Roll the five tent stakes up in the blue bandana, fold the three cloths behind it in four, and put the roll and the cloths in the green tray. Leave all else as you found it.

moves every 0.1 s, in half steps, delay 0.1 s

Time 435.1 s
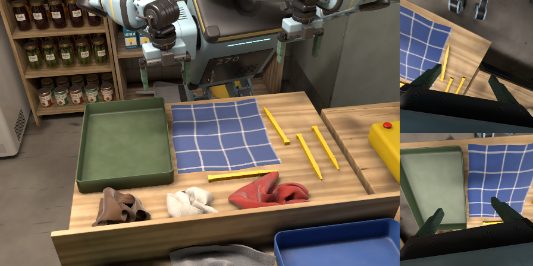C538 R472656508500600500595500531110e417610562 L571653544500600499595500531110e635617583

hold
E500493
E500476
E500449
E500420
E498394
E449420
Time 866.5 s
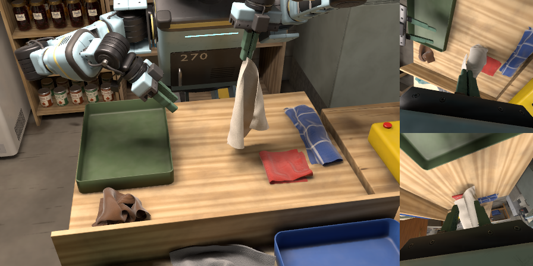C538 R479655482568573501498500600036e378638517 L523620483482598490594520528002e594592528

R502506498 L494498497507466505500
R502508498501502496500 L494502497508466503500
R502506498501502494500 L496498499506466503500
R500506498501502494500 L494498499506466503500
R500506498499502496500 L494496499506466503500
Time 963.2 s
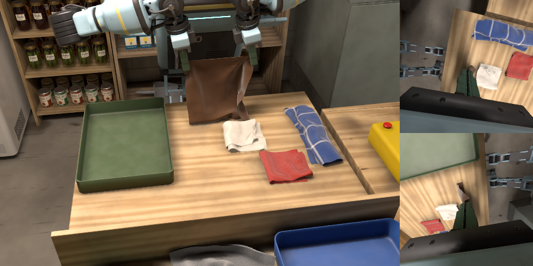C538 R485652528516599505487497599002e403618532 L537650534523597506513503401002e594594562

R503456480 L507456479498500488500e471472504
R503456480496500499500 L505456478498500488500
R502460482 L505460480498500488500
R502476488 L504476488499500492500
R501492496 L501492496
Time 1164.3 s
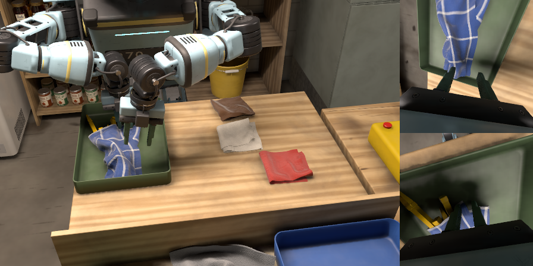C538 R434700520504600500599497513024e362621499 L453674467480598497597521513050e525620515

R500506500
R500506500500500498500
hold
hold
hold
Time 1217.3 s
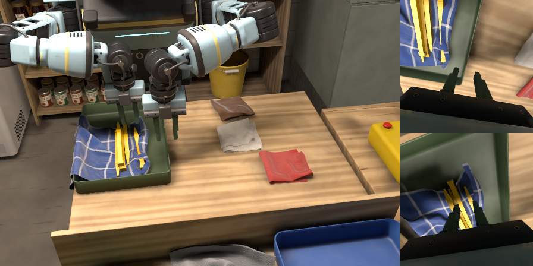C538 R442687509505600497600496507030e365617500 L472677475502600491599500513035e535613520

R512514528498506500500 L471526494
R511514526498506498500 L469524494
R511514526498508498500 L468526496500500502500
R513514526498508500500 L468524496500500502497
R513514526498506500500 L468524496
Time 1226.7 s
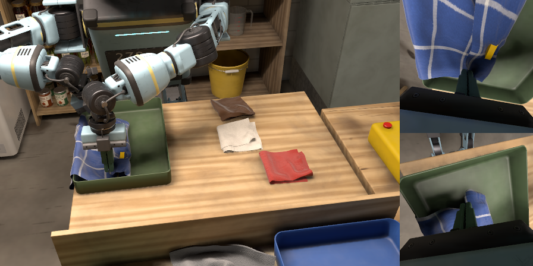C538 R422694518536592515593463505002e326634517 L432692460500599484599502513001e493627514

R500506500 L500506500
R500512500 L498512500
R500514500 L498516500
R498514500500500500510 L498512500500500500510
R496510499500500500508 L496508499500500500508
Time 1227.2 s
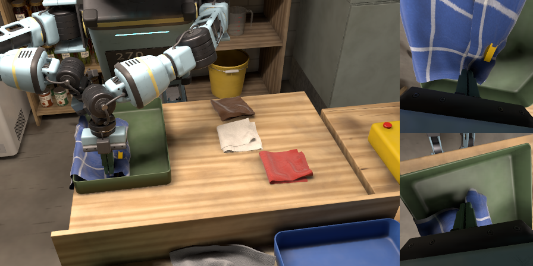C538 R422696518536592515593463505002e327635517 L432694460500599484599502513001e493628514

R496504499500500500511 L496504499500500500513
R496498499 L496500499e498508500
R494494499e495490505 L496494499e502508500
R492486499500500502500 L496486497e498508500
R492480499497498504500 L499478496
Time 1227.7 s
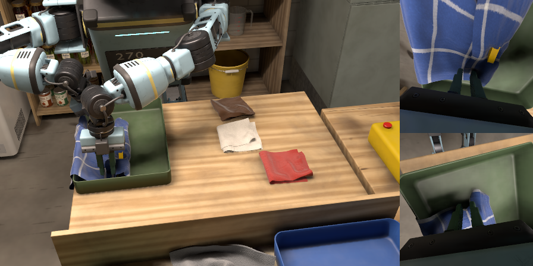C538 R421696518535592515593464505018e325634518 L431693459500599484599502513018e492631514

R490476497497496506500 L500474498
R490474497499496506500 L501470496e500496500
R493474495499496506500 L503468496e502502498
R493476493497494508511 L509470495500500500503
R496480487495484507500 L519470494502500502500
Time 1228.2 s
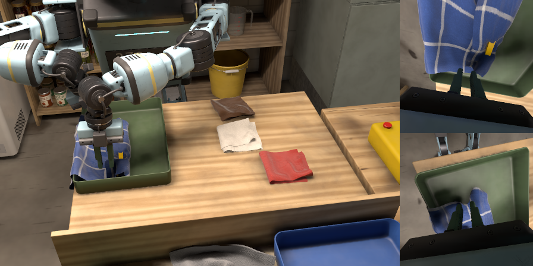C538 R418689517530595514595469510021e326630518 L432686459500599485599502513021e493629514

R500484484491472505518 L529468496503500504503
R503486480489466505500 L537470495505500507500
R503488476489466505510 L541468493505500507503
R503488474489466505500 L541468495505502507500
R503488474489466505511e520486485 L541470495505502507503
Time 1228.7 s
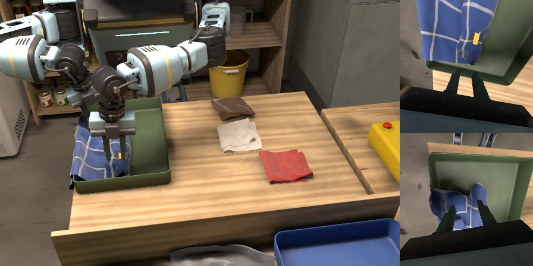C538 R419685511522597512588475540049e331628514 L441677457495599489599507512027e503626513

R503490476489466505500e520486487 L541472495505500507500
R503492478489466505507e519490491 L543474496505500505500
R503496476489466505500e518494488 L548482500506500503500
R503498476490466503507e515496490 L552486505506500501500
R503500476490466503500e513496492 L556490506504500499500
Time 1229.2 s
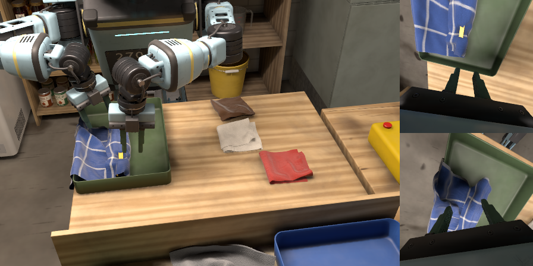C538 R420684505515599508571484568075e335625511 L454671457491599494599510513030e515624513

R505502478490466503508 L556492506504500497500
R505504478492466503500 L555498508506500497500
R503502476492466503507 L557494508
R503502476492466503500 L557496508504500499500e543492508
R505502480492470501500 L552494507506500499500
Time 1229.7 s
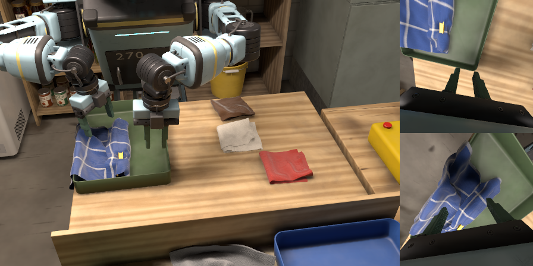C538 R421684498511599503546492589090e339625509 L469669459493600498599508513030e527623515

R502502488494482501500 L532496504
hold
L500500500
R500500500500500500500
L500500500
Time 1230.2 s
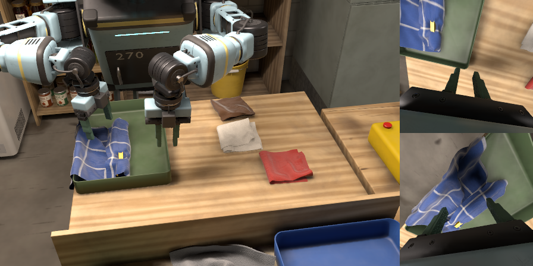C538 R421684497510599501538495592090e340625508 L473669460493600499599507513030e530623516

R500500498500498500503
R499506492500488500500
R498512486498476500504
R498514484498470502500
R498514484498470502500
R498514482496470501500
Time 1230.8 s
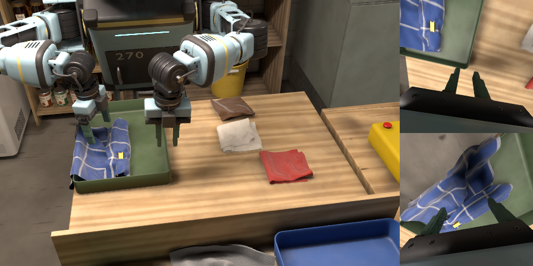C538 R421687494509600502521496598095e340628507 L473669460493600499599507513030e530623516

R498514482496470499505e502504498
R498516484498472500500e506504497
R500516486498474502500e504504497
R499520490498480502500
R499524494498488500500
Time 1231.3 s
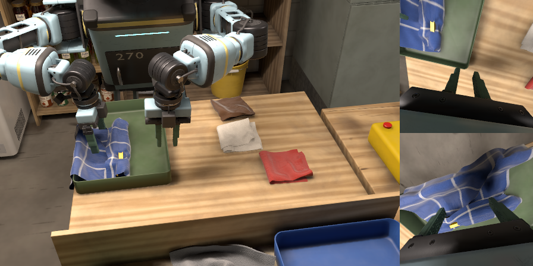C538 R420691490509600501497499600100e341629507 L473669460493600499599507513030e530623516

R500526498500494500500
R500524500500496500500
R502524500500494500500
R504522501500494500500
R508516501
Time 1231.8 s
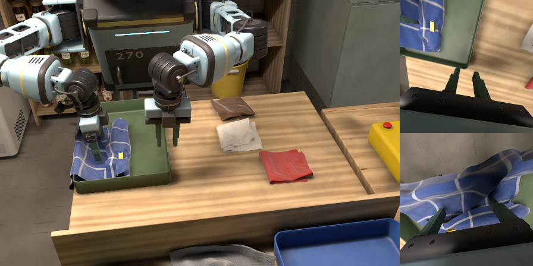C538 R421698489509600501488500599100e342633506 L473669460493600499599507513030e530623516

R514508502
R518504502
R520500503
R520500503
R520500503
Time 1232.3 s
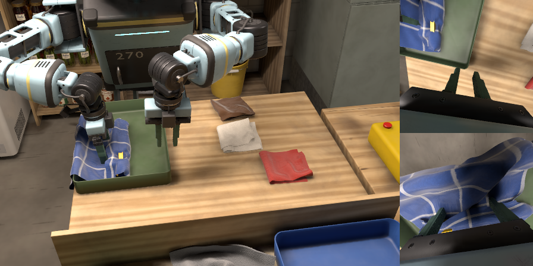C538 R425699490508600501487500599100e346634504 L473669460493600499599507513030e530623516

R520500503
R520500503
R522500503
R522500503e517494492
R522500503
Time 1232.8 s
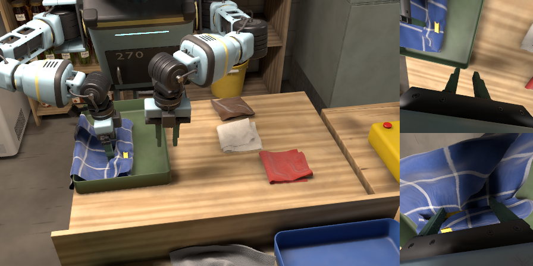C538 R430700490508600501487500599100e351633502 L473669460493600499599507513030e530623516

R522500503
R522500503
R522500503
R522500503
R522500503
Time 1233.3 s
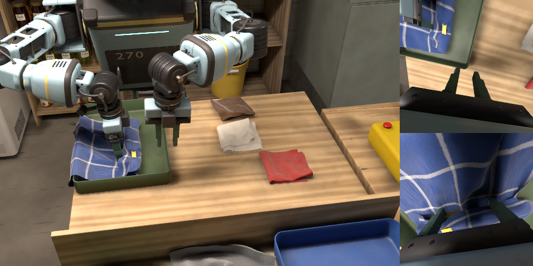C538 R435700491508600502487500599100e355633500 L473669460493600499599507513030e530623516

R522500503
R522500503
R522500503
R522500503
R522500503
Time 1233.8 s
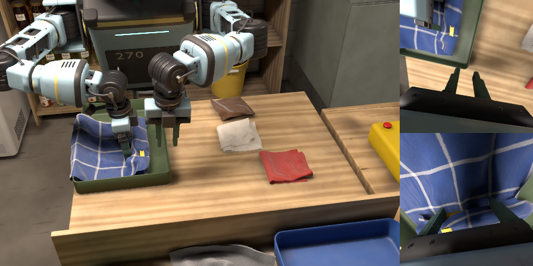C538 R441700492508600502487499599100e361634498 L473669460493600499599507513030e530623516

R522500503
R522500503
R520500503e517494496
R512500502
R504498501498500500500
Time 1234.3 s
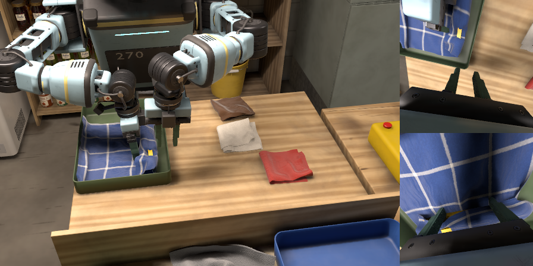C538 R447700493508600502487499599100e367633497 L473669460493600499599507513030e530623516

hold
R500500500
hold
R498500500
R488494498
R474486497499500504503
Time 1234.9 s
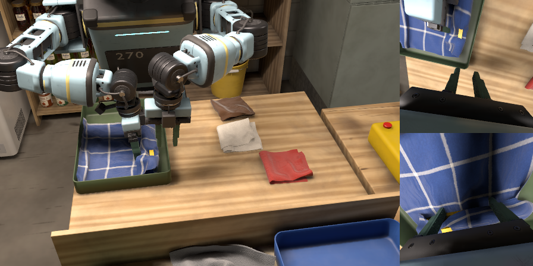C538 R448699493508600501487500599100e367633497 L473669460493600499599507513030e530623516

R465486493
R461490493499500504500
R459492492
R456492494499500504505
R456496494
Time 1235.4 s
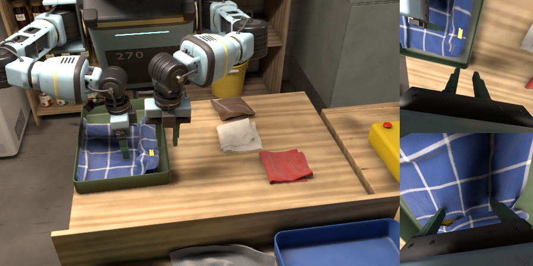C538 R438697491506600500487500599103e359632499 L473669460493600499599507513030e530623516

R458498494501500504500e466494512
R461502493e468494512
R463506493500500502500e470498512
R466510495500500502500
R470512496499500504500
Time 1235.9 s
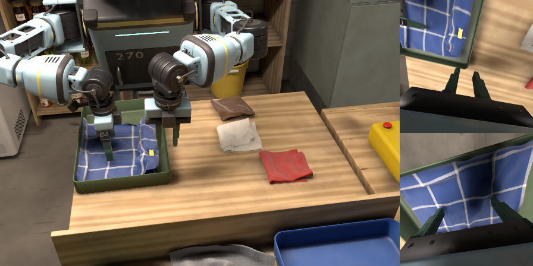C538 R427696489503600500487500599108e350631502 L473669460493600499599507513030e530623516

R478512497
R488512498
R496512499
R498512500
hold
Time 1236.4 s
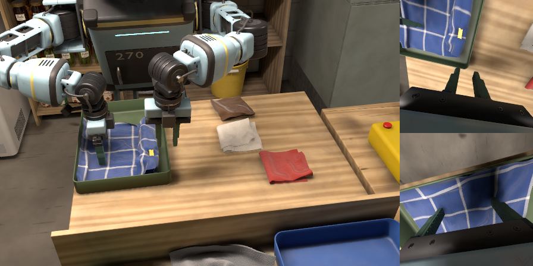C538 R422700489502600500487500599108e347633503 L473669460493600499599507513030e530623516

hold
R500502500
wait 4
R500504500
hold
hold
R508504501
R516504502
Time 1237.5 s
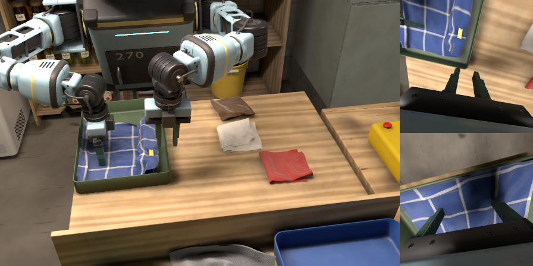C538 R423701489501600501487499599108e348633503 L473669460493600499599507513030e530623516

R520504503
R520504501
R520504501
R522504503
R522504503
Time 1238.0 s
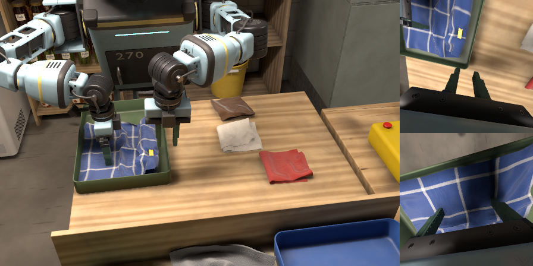C538 R428701490501600501487499599108e352633501 L473669460493600499599507513030e530623516

R520504501
R520504501
R520504503e517496494
R522504503e517494494
R520504503
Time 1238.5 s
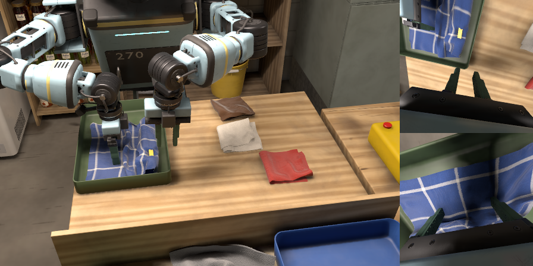C538 R433701490501600501487499599108e357632499 L473669460493600499599507513030e530623516

R512504502
hold
R502504498
hold
hold
R506504499
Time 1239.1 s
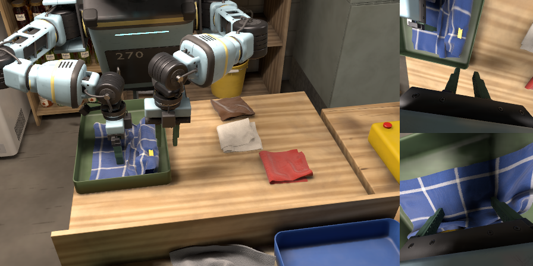C538 R435701490501600501487499599108e359633499 L473669460493600499599507513030e530623516

R512502500
R514500502
R512496502
R508488501
R502478500
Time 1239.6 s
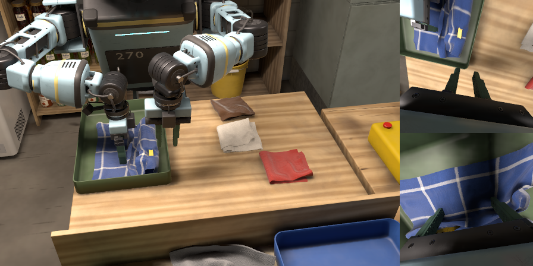C538 R437700491501600501487499599108e361633498 L473669460493600499599507513030e530623516

R498472502 L496500499
R494472503500502500492 L492502499
R489478509500514500500 L484504500498504500500
R486484514502528498491 L476506501496510501500
R483486520502534498500 L470506500496512501500
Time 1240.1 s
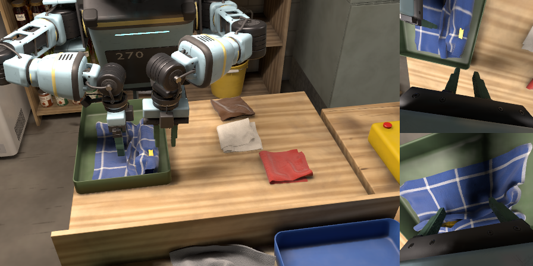C538 R436694492501600500491500600100e359629499 L472669460493600499599507512030e528623516

R481488522502534500492e481486508 L468508500496510501500
R479490521502534500500 L466508499494510501500
R479490521502534500492 L466508499494512503500
R481490522502534500500 L464508499496512503500
R481490522502534500492 L466508499496512501500
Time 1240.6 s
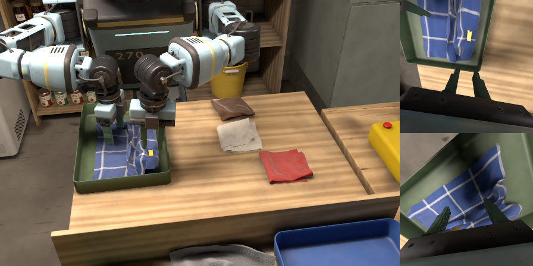C538 R430690498502600502527498596076e352627502 L462671460490599495600510499030e523625514

R479490521502534498500 L466508499496512501500
R479490521502534498492 L466508499496510501500
R481492520504534501500 L464508499494510503500e478500495
R481492520504534501494e483488510 L464510499494512503500e480496497
R483496520502534500500 L462512501492514501500e478502497
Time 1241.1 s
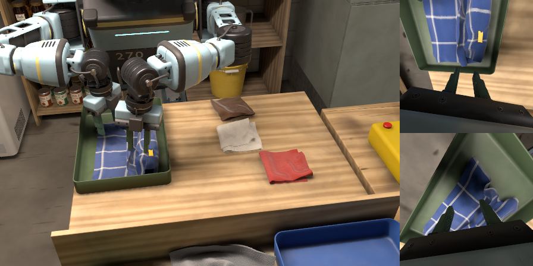C538 R425688503503600504554495584060e347626504 L453674459488599492599511489030e518626513

R483502518502534502494 L457516502490514501503
R486506516504534503500 L455520504490516499500
R486506516504534503494 L455520504490516499500
R486508516504534503500 L455520504490516501500
R488508516504534503494 L455520504490516501500
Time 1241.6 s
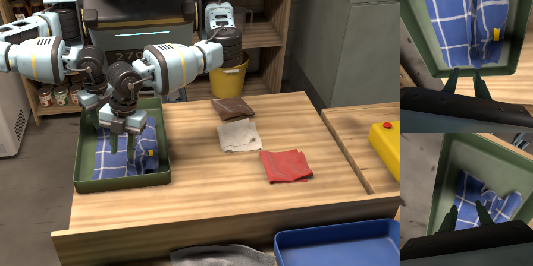C538 R421688508503600506578494562042e343625506 L442678460487598485596509475033e511627513

R488508516504532503500 L455522502490516499500
R486506516504532503494 L455522502488516498503
R486508514504534501500e487498508 L457522502488514500500
R488510515504534501500 L461522505490514501500
R492514511502528502500 L469526502494510499500
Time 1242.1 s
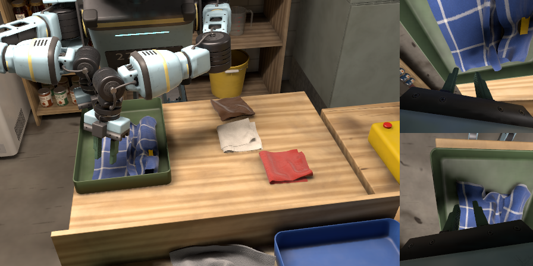C538 R417691513503600509595494531030e339626508 L428685461485596476591504459036e503631512

R495518507500520502500 L480532499496506499500e480510499
R495520505500518502500 L486536498496506499500
R496520503500516502500 L490532501496504499500
R500512502500510500500 L494520501
hold
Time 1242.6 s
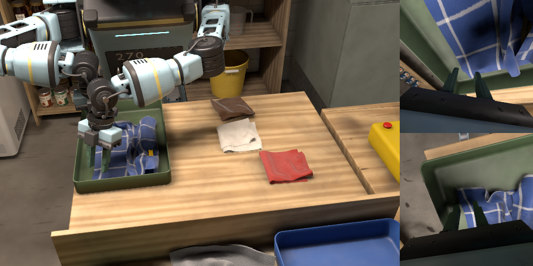C538 R416695515503600509599496513030e338628508 L424693461484595474589502454036e499635512

hold
R498506498 L498506500498500500500
R498514498 L496512499496500501500
R498516500 L494516499
R498516500 L496516499496500501500
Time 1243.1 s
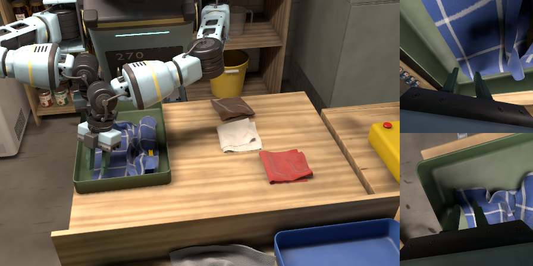C538 R416697514503600509599496513030e338629509 L423694461484595472589501454036e499636512

R498516500 L494514499496500503500
R498514500 L496512499496500503500
R498508500 L498508500
hold
hold
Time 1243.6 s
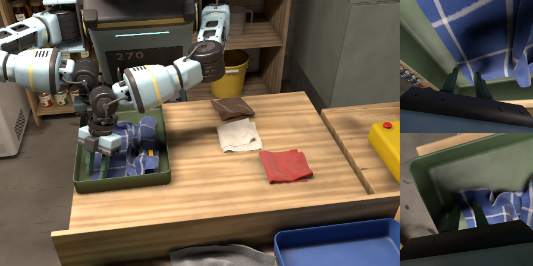C538 R415700514503600509599496513030e338631509 L422698460482593469589502454036e500638512

hold
R500504500 L500502500
L500504500
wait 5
R498504500502500500497 L500504500500500500496
hold
L498504500
hold
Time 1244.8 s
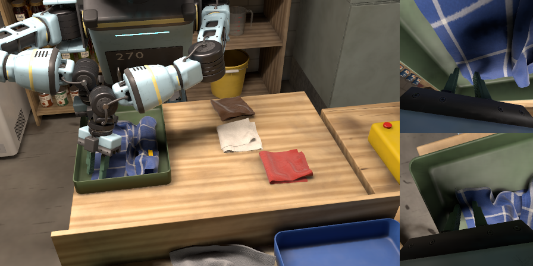C538 R415700514503600509599496513027e338631509 L422698460482593468589501454032e500638512

R498504500500500500496 L498504500502500500496
hold
L498504502502500500497
hold
R496504499500500502497 L498504500500500500497
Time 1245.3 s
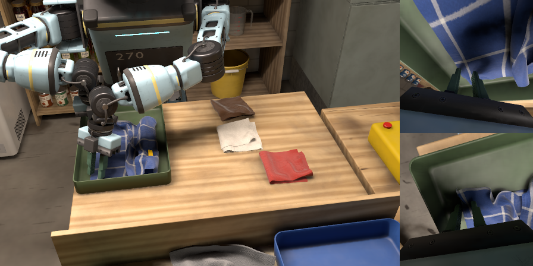C538 R415700514503600509599495513023e337632509 L422698460482593469589501454025e499638512

hold
hold
hold
R498504500502500500497 L498504500500500500497
R496504499
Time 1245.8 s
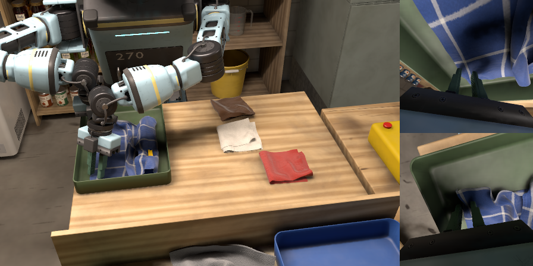C538 R415700514503600509599496513018e337631509 L422698460483593469589501454020e499638512

L498504502
hold
hold
R498504500500500502497 L500504500502502500495
hold
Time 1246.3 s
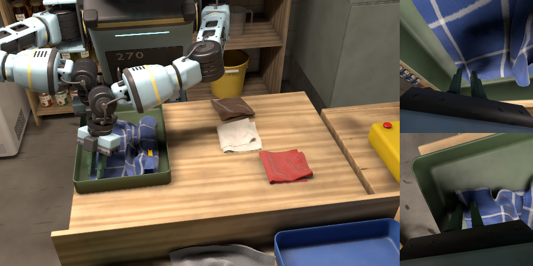C538 R414700514503600509599496513015e337631509 L422698461482593469588501453015e499638512

hold
R496506499
R496506499500500500496 L498504500500498500497
hold
hold
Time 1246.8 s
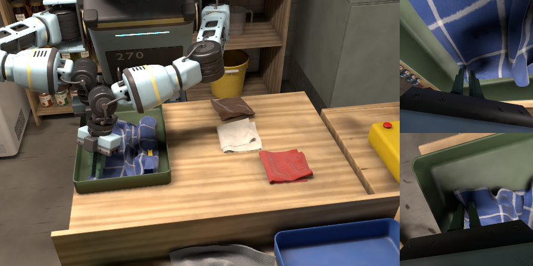C538 R414700514503600508599496513011e337631509 L421698461482593469589501454012e499638512

hold
R496504501502500500496 L498504500500502500496
hold
R496506499500500502495 L498504502502500500495
R496506499
hold
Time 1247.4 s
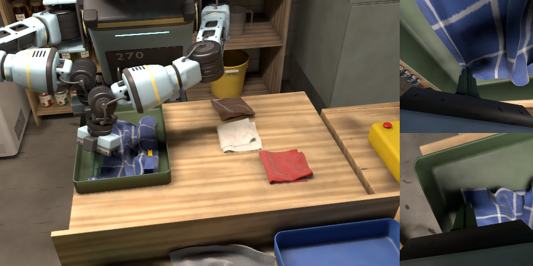C538 R414700514503600508599496513002e336631510 L421698461482593469588501453000e499638513

R496506499502500500500 L498504500500500500500
hold
hold
hold
R506504501 L508504501
R512502502 L516504500
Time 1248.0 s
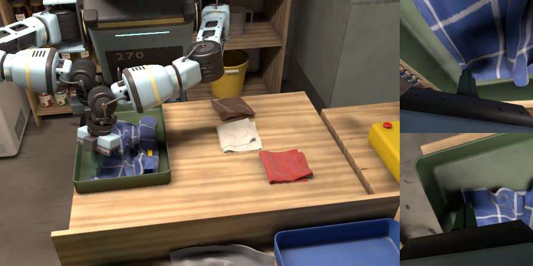C538 R413700514503600509599496513002e336632509 L421698461482593469588501453000e500638512

R516500502e515494490 L522504499
R518498502e515490490 L524504499
R516496502 L522504501
R516496502 L522504501
R516496502 L522504499
